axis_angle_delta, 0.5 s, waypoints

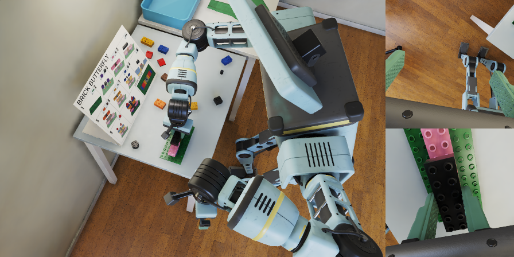R 445 -19 826, 0 -1 -100, 93 -36 0, 30. L 385 355 1176, 0 0 -100, 0 -100 0, 110. Base. Camera 458 553 2023, -6 -45 -89, -100 2 5

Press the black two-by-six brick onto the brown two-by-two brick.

right position: 0.0 0.0 -0.8; rotation: 0.00 0.00 1.00 1.0; gripper: 1.7
left position: 0.0 0.0 0.0
base: 0.0 0.0 0.0
